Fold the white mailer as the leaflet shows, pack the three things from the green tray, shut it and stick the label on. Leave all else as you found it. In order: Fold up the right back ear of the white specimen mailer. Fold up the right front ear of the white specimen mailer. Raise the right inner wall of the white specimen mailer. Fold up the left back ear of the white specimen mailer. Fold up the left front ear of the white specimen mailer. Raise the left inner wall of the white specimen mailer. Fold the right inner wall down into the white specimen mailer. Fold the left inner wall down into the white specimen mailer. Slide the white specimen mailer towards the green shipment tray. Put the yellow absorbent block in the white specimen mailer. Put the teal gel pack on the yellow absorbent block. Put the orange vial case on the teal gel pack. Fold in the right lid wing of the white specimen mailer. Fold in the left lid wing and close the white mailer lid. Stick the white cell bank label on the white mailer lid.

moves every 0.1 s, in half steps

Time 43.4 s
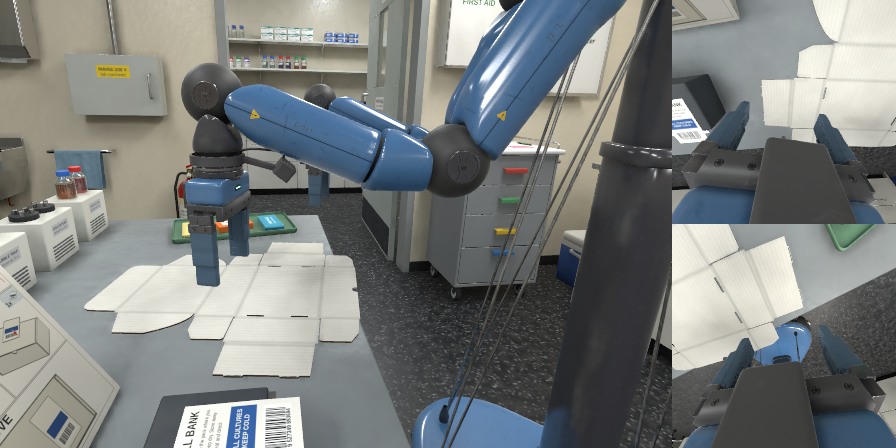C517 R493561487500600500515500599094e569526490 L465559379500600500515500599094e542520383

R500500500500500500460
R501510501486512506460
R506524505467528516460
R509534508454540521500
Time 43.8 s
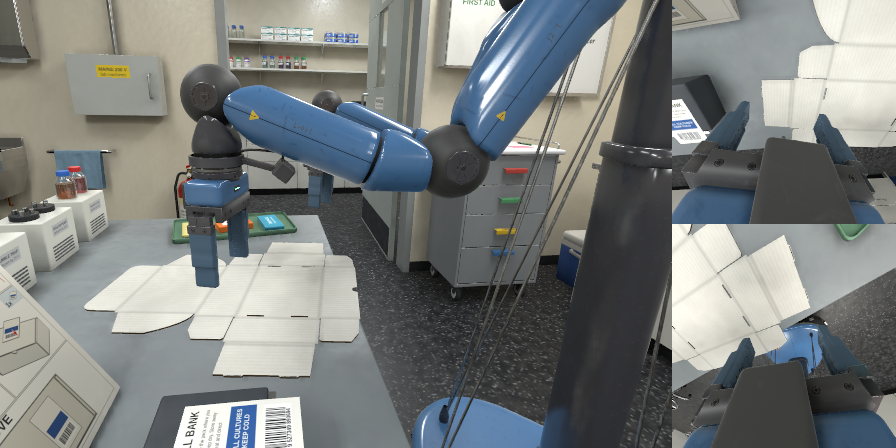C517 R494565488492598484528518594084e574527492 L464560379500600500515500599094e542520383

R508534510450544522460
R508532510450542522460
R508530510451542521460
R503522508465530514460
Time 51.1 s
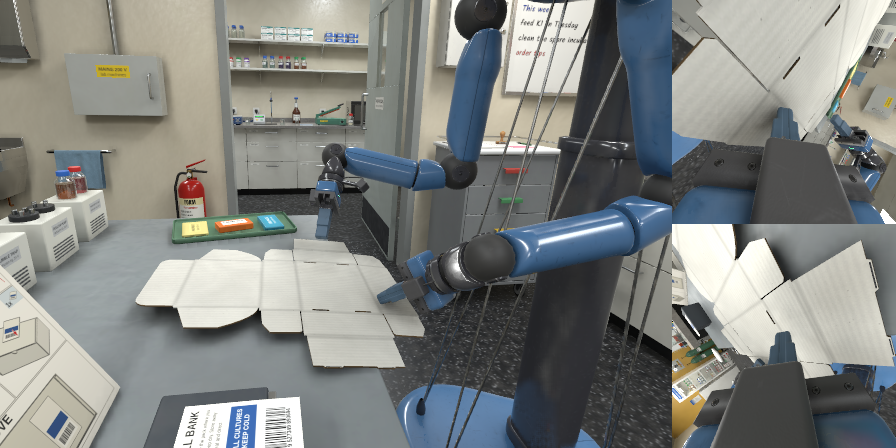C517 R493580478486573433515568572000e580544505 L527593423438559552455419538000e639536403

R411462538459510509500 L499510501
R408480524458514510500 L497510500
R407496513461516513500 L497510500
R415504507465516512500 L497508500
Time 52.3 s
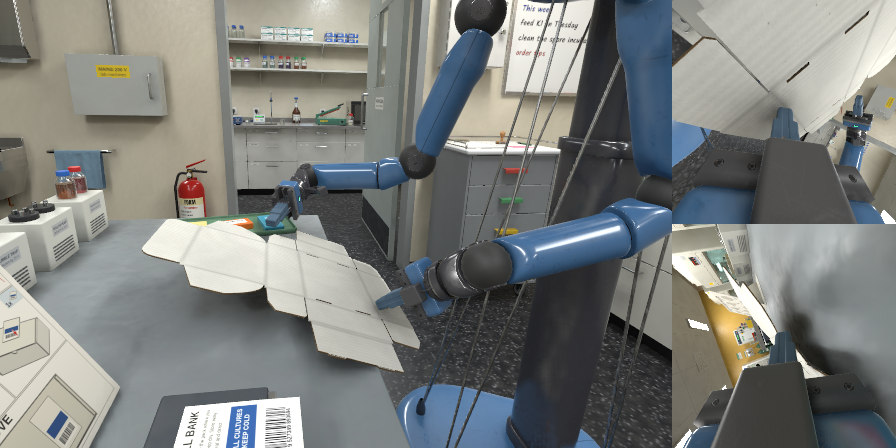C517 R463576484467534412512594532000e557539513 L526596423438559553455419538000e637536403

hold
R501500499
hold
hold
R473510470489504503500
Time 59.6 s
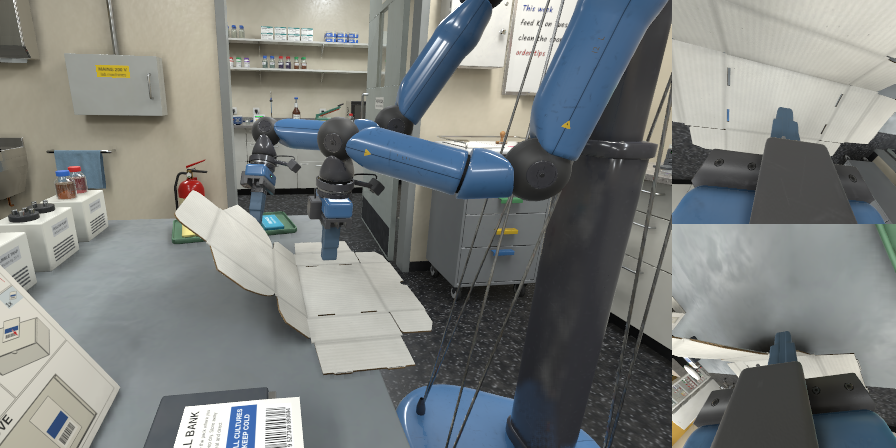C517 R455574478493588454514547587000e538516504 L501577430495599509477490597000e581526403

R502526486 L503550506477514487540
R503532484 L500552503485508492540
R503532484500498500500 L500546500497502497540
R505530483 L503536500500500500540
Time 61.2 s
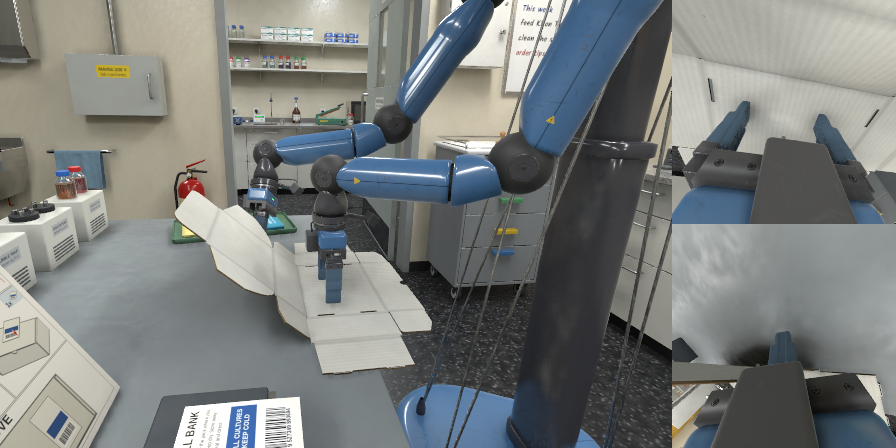C517 R457586471494588453512547587000e537515502 L501593431500600500482500598093e575524406

R492502500500500500500
hold
hold
R529510489489492501500
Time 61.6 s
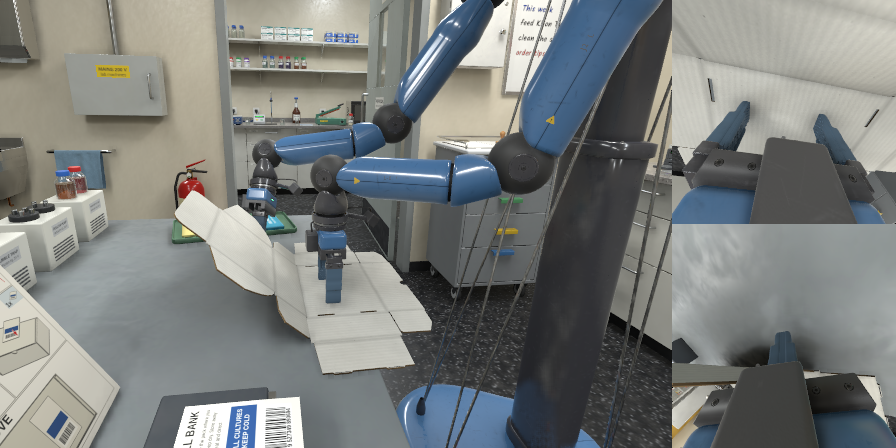C517 R457586471494588452511548587000e536515502 L501593431500600500482500598093e575524406

R561514480480484501500
R572492492486480501500
R568462505494476500500
R577468489497472497500
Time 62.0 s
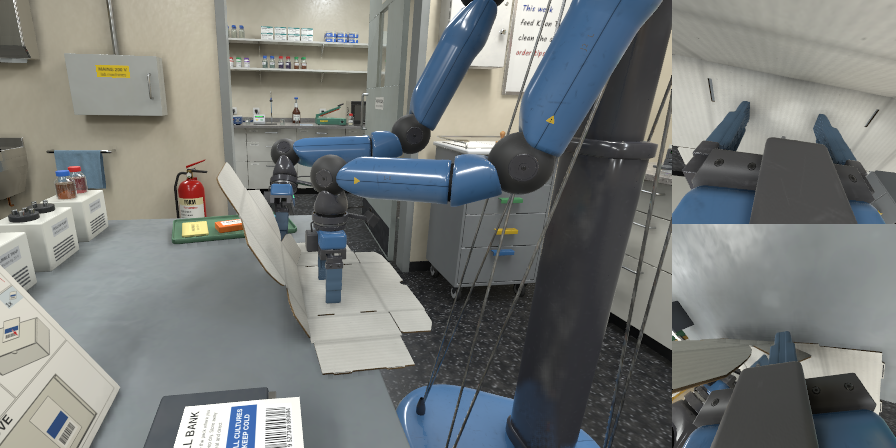C517 R473582469502583444496556583000e549521503 L501593431500600500482500598093e575524406

R572474463499472499500
R555490437500480497500
R536508422500488497500
R510530417500492497500
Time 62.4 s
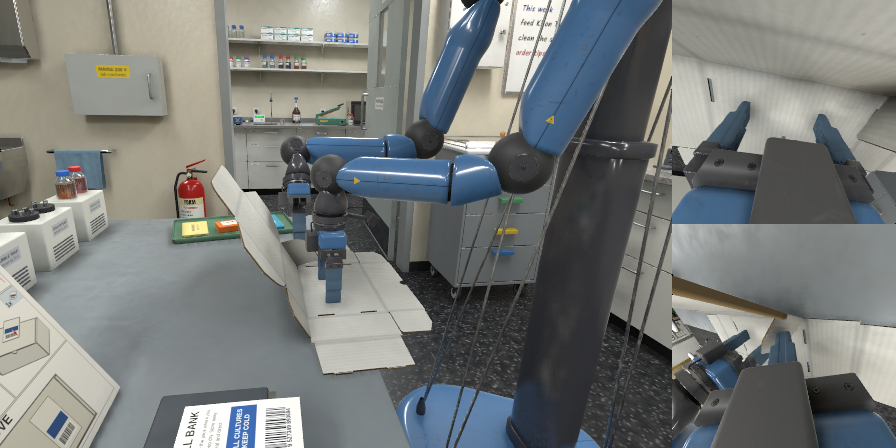C517 R484581456510583445486556582000e557524501 L501593431500600500482500598092e575524406

R485540424
R481526456
R491506495
R503480544
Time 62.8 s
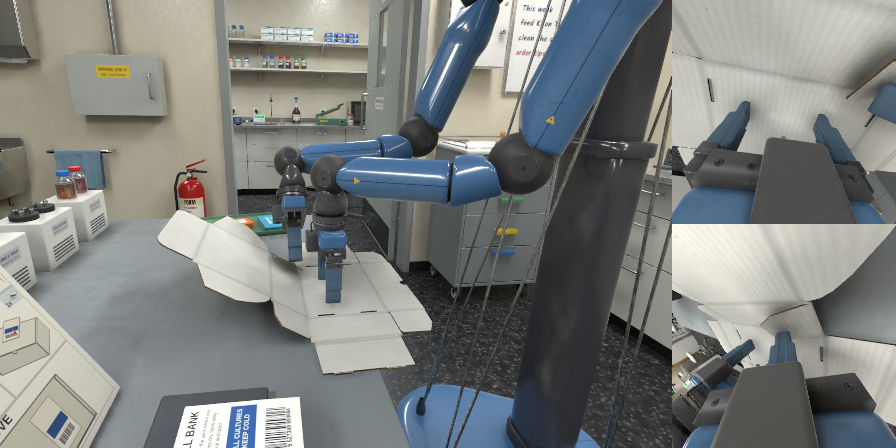C517 R482585449511583445485556582000e552522497 L501593431500600500482500598092e575524406

R508464583
R492472590500506500500
R471490574500510500500
R475500542
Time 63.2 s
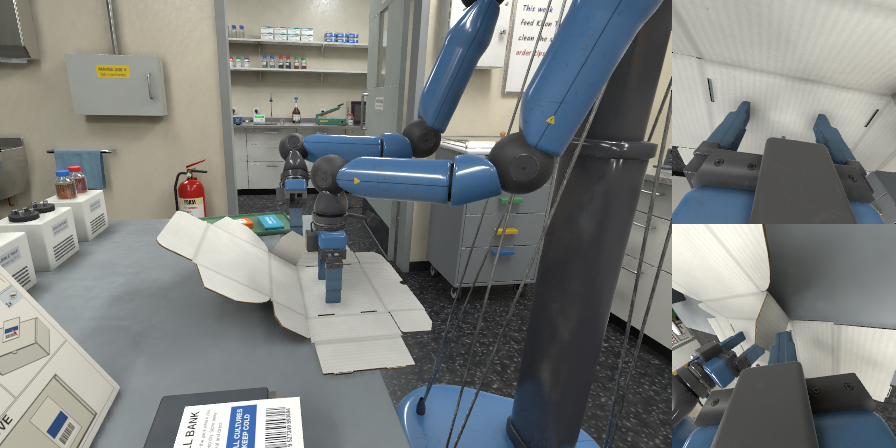C517 R480579467507583444489556582000e555524502 L501593431500600500482500598092e575524406

R488502513501502499500
hold
hold
hold
hold
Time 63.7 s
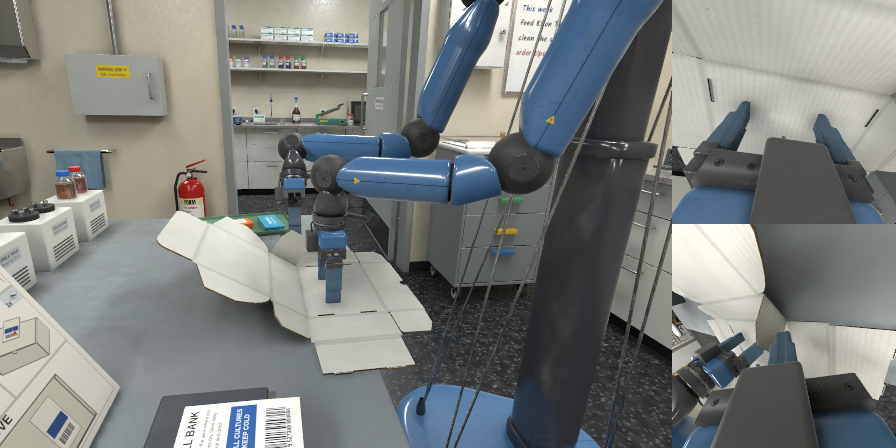C517 R480579467507583445489556582000e554523503 L501593431500600500482500598092e575524406

R472500499507498501500
R446496494514496502500
R430494485520494502500
R430498476523494502500
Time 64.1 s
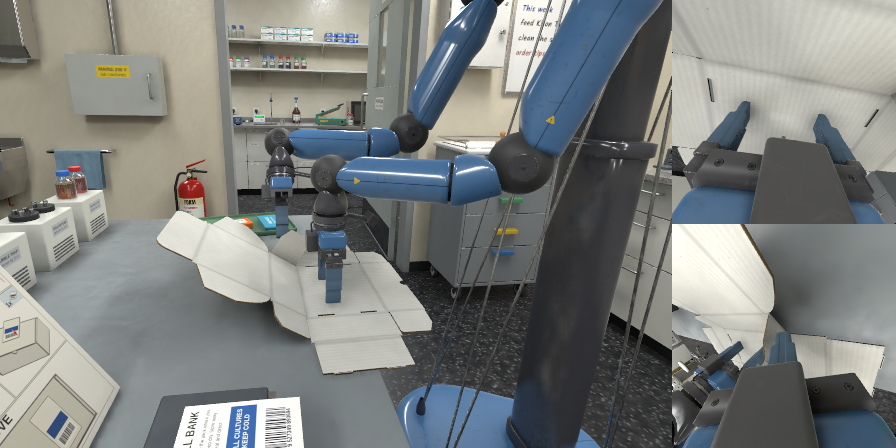C517 R471578466508588453486548587000e545519500 L501593431500600500482500598092e575524406

R458502460517496502500
R495504449
R523500469
R535494494
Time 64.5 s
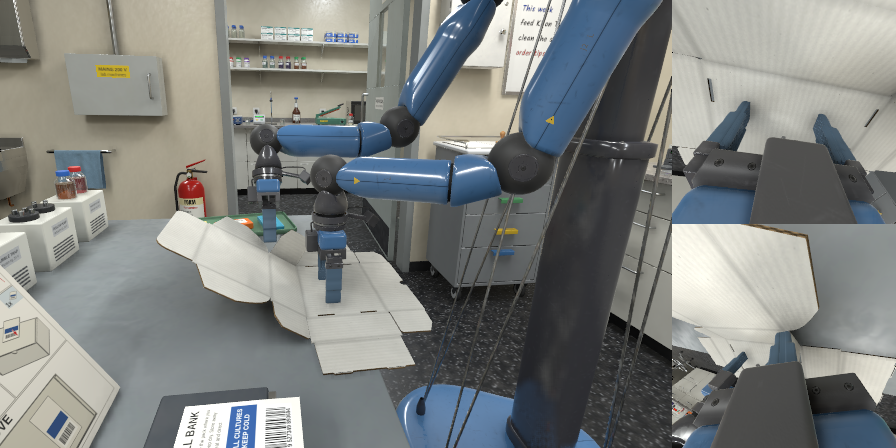C517 R468578457507591460484540590000e541517496 L501593431500600500482500598092e575524406

R540492507
R539494514
R527494541493500496500
R519494566481500494500
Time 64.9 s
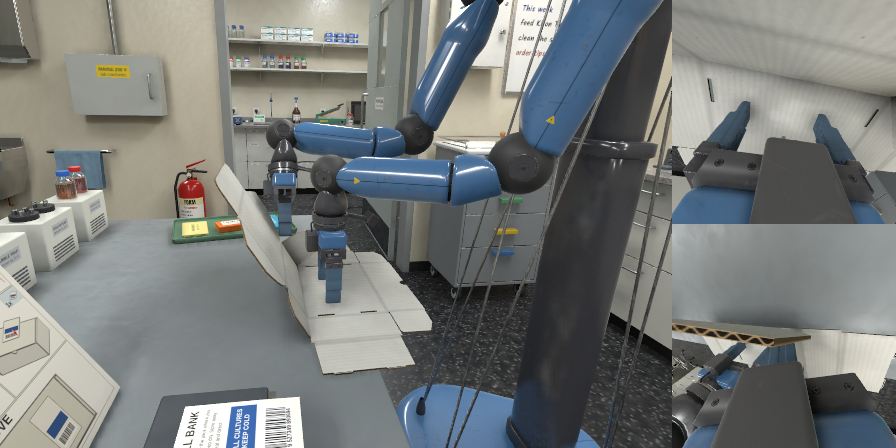C517 R476575461507590458484543589000e550521499 L501593431500600500482500598092e575524406

R544494559466502493500
R578498539453504492500
R595498527447504490500
R597498524446504491500
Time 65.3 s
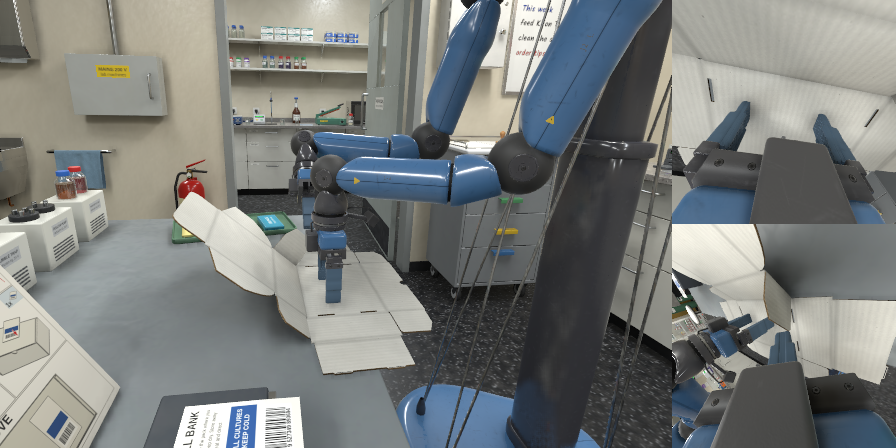C517 R491573472510572431489570571000e564526506 L501593431500600500482500598092e575524406

R601504519449502491500
R607514511454500491500
R610528500460498493500
R611538490466496493500
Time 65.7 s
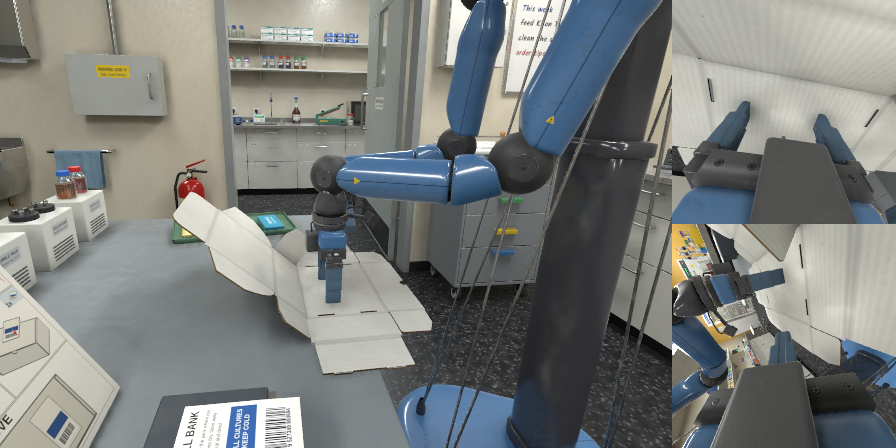C517 R515576474512542410494591542000e581528505 L501593431500600500482500598092e575524406

R613540486470494494500
R608544485473494494500
R589562486477500495500
R562580486481504497500
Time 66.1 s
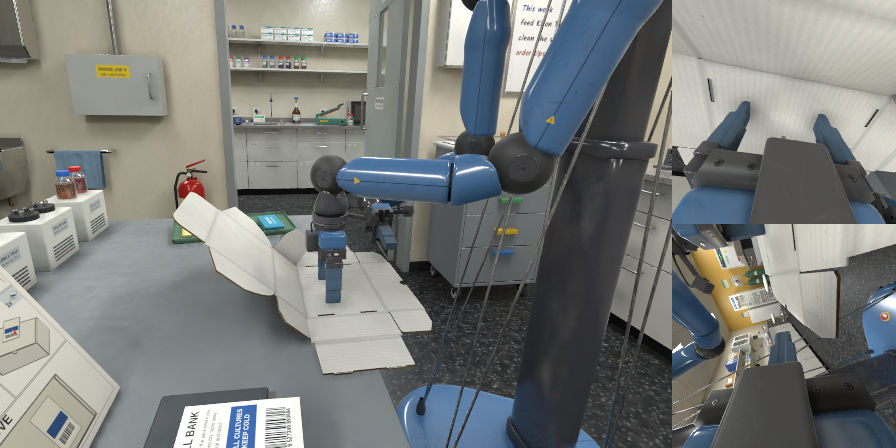C517 R539587471515521403496598521000e589528502 L501593431500600500482500598092e575524406

R531582487489508498500
R502576489496510499500
R465546487499514499500
R430508485496520499500
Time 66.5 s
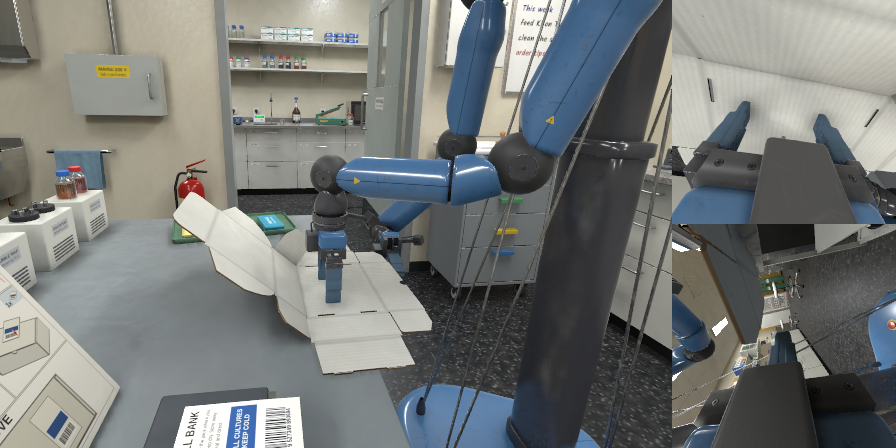C517 R540601468507514401498599514000e578528507 L501593431500600500482500598092e575524406

R437474489497518497500
R469448496
R484432497501500499500
R477426495503496500500
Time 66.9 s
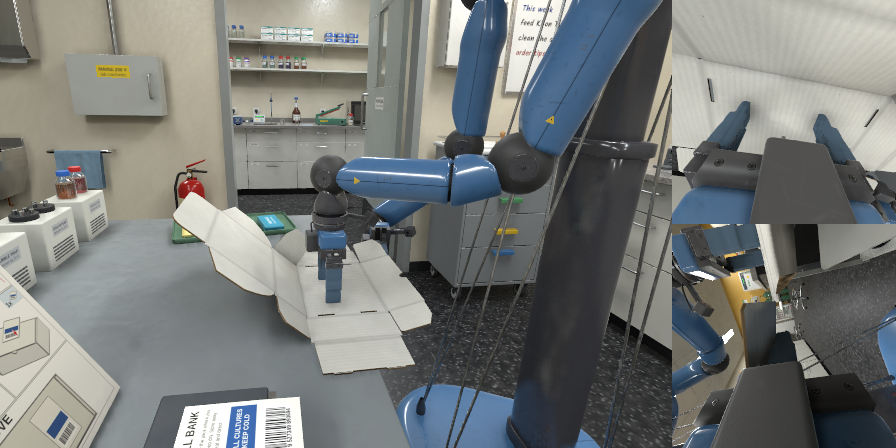C517 R532592467500514401500599514000e585528504 L501593431500600500482500598092e575524406

R467430494507492501500
R459440492513486501500
R453456492516486501500
R451470491514488502500
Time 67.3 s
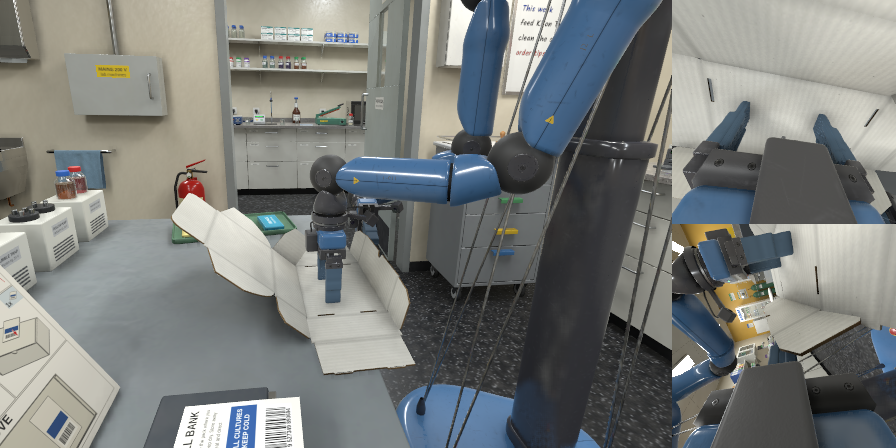C517 R524579465509524403498597524000e587528503 L500593431500600500481500598093e575524406

R449486491514492502500
R446500491516496501500
R446512491517500502500
R450520492516500503500
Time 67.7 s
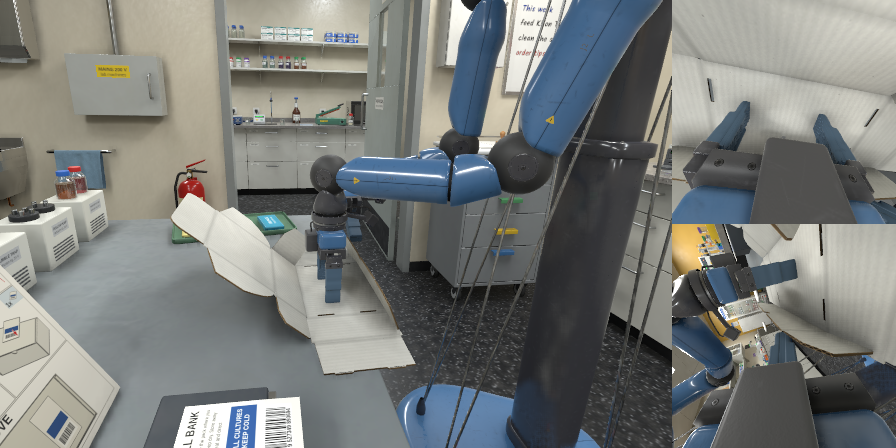C517 R514578463513536408496593536000e579528505 L500593431499600500481500598093e575524406

R482512505521498503500
R525496523530494506500
R553500540537492507500
R559518548541490508500
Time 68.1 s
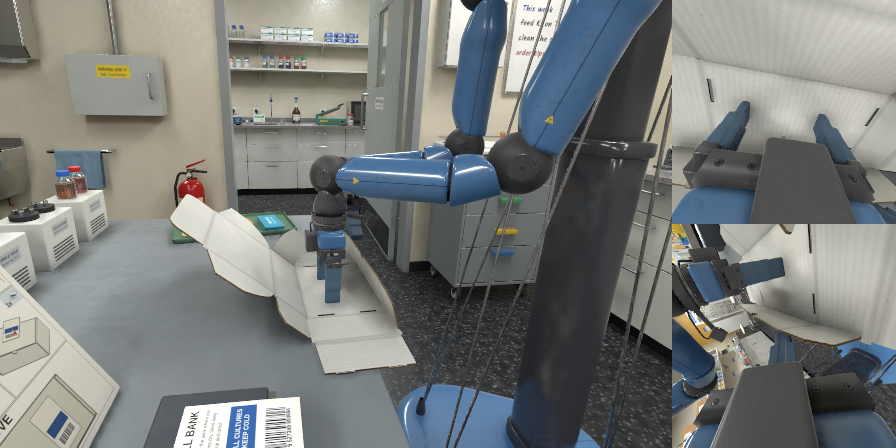C517 R518578467515555418490583554000e585528504 L500593431500600500481500598093e575524406

R553532548543488509500
R545540546540488507500
R528532531526492504500
R510514512511496502500
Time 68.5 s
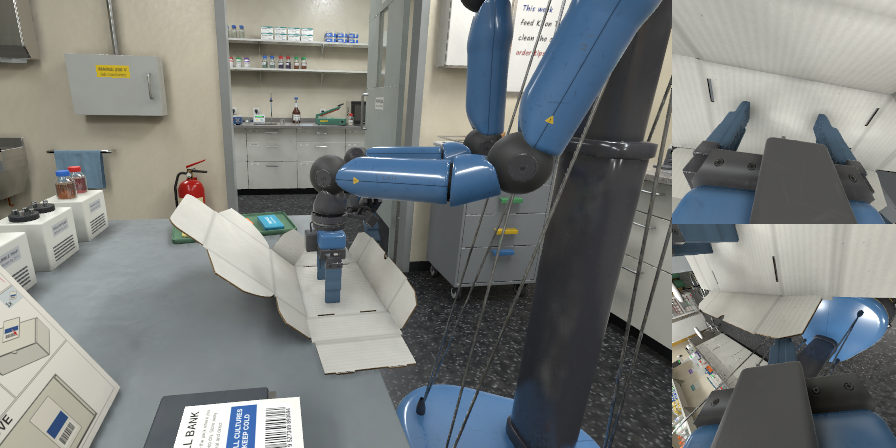C517 R528584477517576437480565573000e595528503 L500593431500600500481500598093e575524406

R500504503
hold
hold
R480510507507498501500
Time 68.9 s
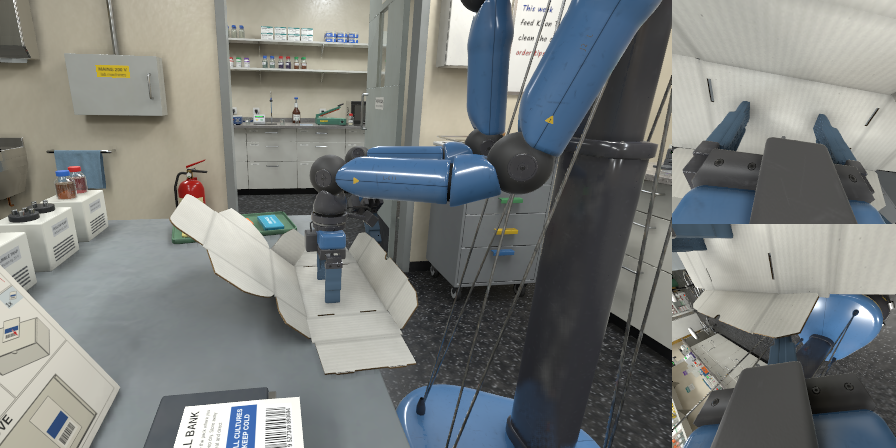C517 R528585477517577439479563575000e596528503 L500593431500600500481500598093e575524406

R458518516517498505500
R441508508516500503500
R427492491508506500500
R430484464503508500500
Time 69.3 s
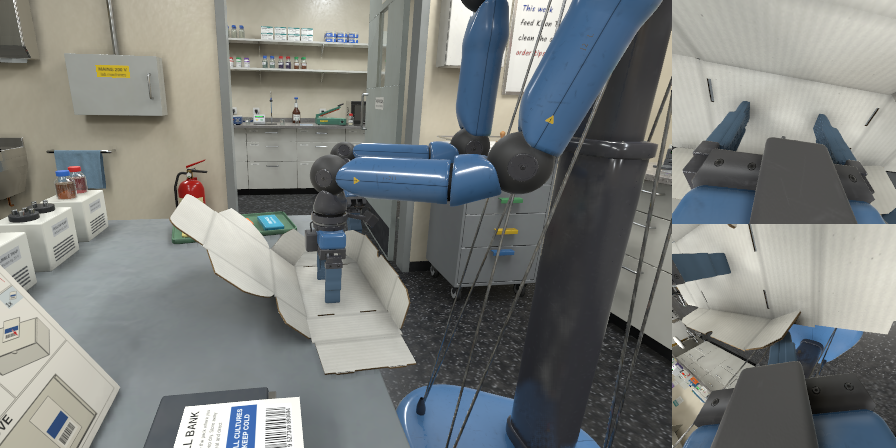C517 R515585477514583446480556580000e587528504 L500593431499600500481500598093e575524406

R443480440500510500500
R470486426500508500500
R496496421500504500500
R523510427
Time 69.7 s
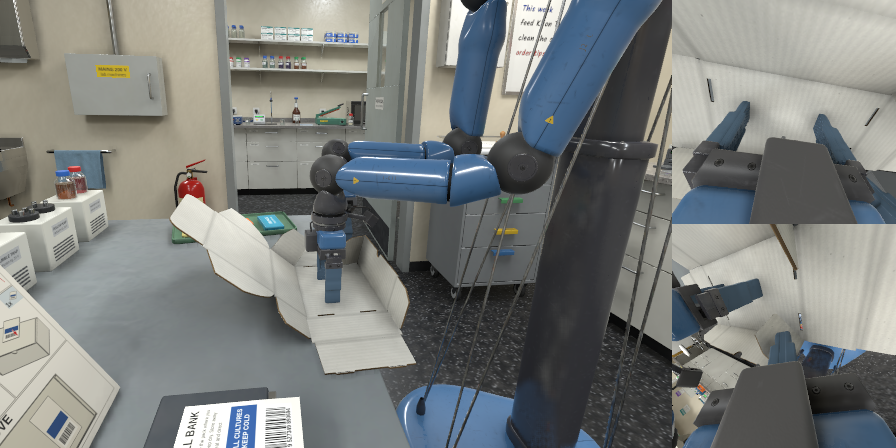C517 R511583461512583446483555582000e582528504 L500593431500600500481500598093e575524406

R545522438
R538520461
R514508488
R478494524
